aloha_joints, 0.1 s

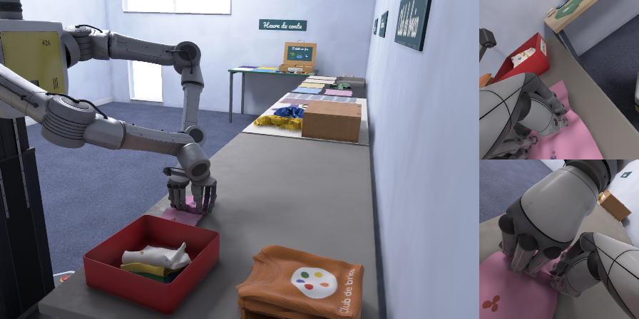R joints 68 16 -83 65 103 -42 -48, 635 97 17, 0 1 -100, -8 100 1, 0, tips 17 39 134, 26 52 135, 8 55 135, -12 51 132. L joints 78 43 -126 94 13 8 56, 553 85 17, 0 -2 -100, -9 100 -2, 0, tips 17 -41 134, 24 -55 136, 4 -53 135, -11 -52 132. Torso joints 783. Base. Camera 1107 -946 586, -30 90 -33, 95 33 3
[1.356, 0.753, -2.193, 1.640, 0.225, 0.131, 0.980, 0.00, 0.017, -0.041, 0.134, 0.024, -0.055, 0.136, 0.004, -0.053, 0.135, -0.011, -0.052, 0.132, 1.186, 0.288, -1.449, 1.135, 1.800, -0.727, -0.833, 0.00, 0.017, 0.039, 0.134, 0.026, 0.052, 0.135, 0.008, 0.055, 0.135, -0.012, 0.051, 0.132, 0.783, 0.000, 0.000, 0.000]

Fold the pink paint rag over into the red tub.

[1.349, 0.749, -2.192, 1.636, 0.225, 0.127, 0.978, 0.00, 0.020, -0.072, 0.119, 0.021, -0.037, 0.127, 0.005, -0.043, 0.130, -0.011, -0.051, 0.132, 1.180, 0.279, -1.444, 1.120, 1.805, -0.731, -0.848, 0.00, 0.021, 0.074, 0.118, 0.020, 0.035, 0.127, 0.006, 0.044, 0.129, -0.012, 0.051, 0.132, 0.782, 0.000, 0.000, 0.000]
